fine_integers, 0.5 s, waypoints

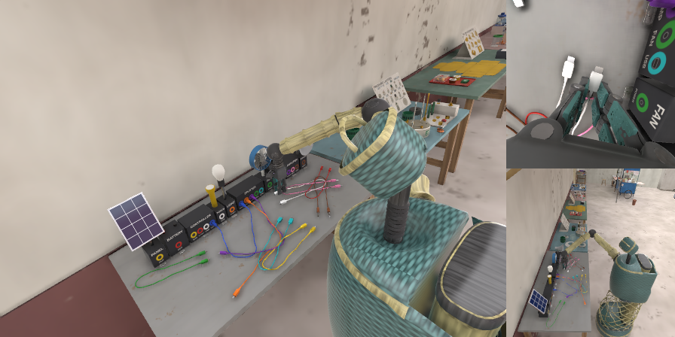R 773 -309 53, 0 -1 -100, 98 -19 0, 17. Base. Camera -153 532 976, 68 -51 -52, -66 -74 -14
77259,-30881,5340,24173,20044,-114,1662,0,0,0

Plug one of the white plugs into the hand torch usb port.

73932,-19612,14242,27793,14423,-82,0,15,0,1
